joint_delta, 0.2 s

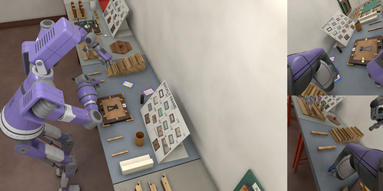R joints 67 -1 -84 102 12 -80 54, 346 213 39, 3 3 -100, 77 64 4, 2, tips 15 35 124, 16 59 126, 6 44 65, -10 42 57. L joints 105 83 -87 117 96 -43 -16, 456 265 183, 7 -7 -100, -71 70 -9, 0, tips 21 -44 80, 17 -48 125, 6 -43 75, -10 -40 66. Torso joints 442. Base. Camera 218 -1109 1388, 24 64 -73, 95 -31 4

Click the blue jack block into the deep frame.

R489546525581480443544498t502510497i501490497m500501498r500500500 L501500500501499499502500t500500500i500501500m500500500r500500500 B500500500
